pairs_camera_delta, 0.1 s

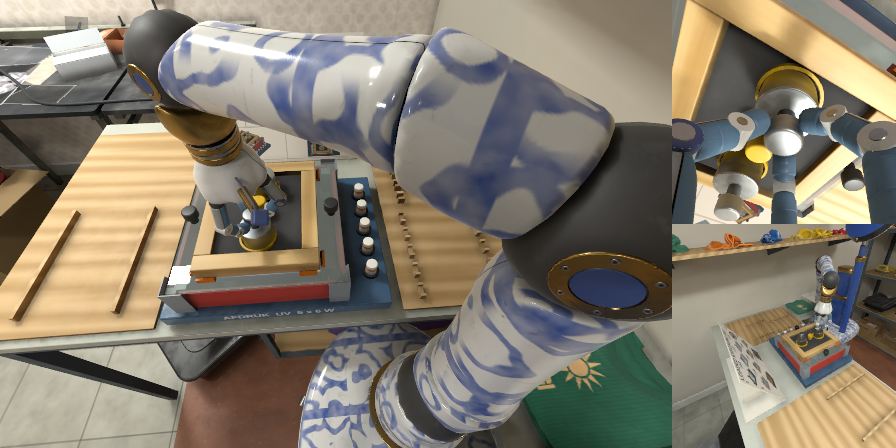R -135 -13 469, 1 50 86, -100 7 -3, 26, tips 0 -20 145, 17 11 146, -20 12 146. Base. Head -5 53. Camera 550, 0 -60 -80

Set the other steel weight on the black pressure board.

position x=+0 y=+0 z=+0 grip=+21 thumb thumb_x=+0 thumb_y=-14 thumb_z=+1 index index_x=+13 index_y=+7 index_z=+0 middle middle_x=-10 middle_y=+6 middle_z=+0 | base forward=+0 left=+0 turn_left=+0.0 | head pan=-0.1 tilt=+0.0
